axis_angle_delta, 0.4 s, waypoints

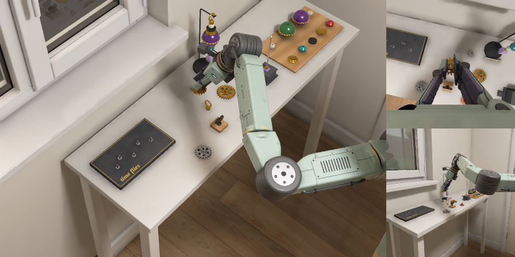R 770 257 148, 48 22 -85, 43 -90 0, 13. Camera -230 1038 1541, 49 -37 -79, -59 -80 1

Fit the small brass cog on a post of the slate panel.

position: -2.0 14.8 -3.0; rotation: 0.14 0.12 0.98 1.8; gripper: 0.0
